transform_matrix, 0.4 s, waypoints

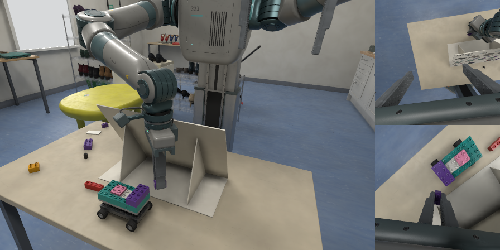R 644 62 865, 0 0 -100, -74 -68 0, 15. L 551 287 1215, 0 0 -100, 0 -100 0, 128. Base. Camera 1050 301 1249, -84 -34 -42, -39 92 3
right matrix: 0.678 -0.735 0.001 0.644 -0.735 -0.678 0.000 0.062 0.000 0.000 -1.000 0.865; gripper: 0.015
left matrix: 1.000 0.000 -0.002 0.551 0.000 -1.000 -0.001 0.287 -0.002 0.001 -1.000 1.215; gripper: 0.128
base: 0.000 0.000 0.000

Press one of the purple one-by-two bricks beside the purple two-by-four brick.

right matrix: 0.153 -0.988 0.002 0.651 -0.988 -0.153 -0.002 -0.003 0.003 -0.002 -1.000 0.889; gripper: 0.000
left matrix: 1.000 0.000 -0.003 0.551 0.000 -1.000 0.000 0.286 -0.003 0.000 -1.000 1.215
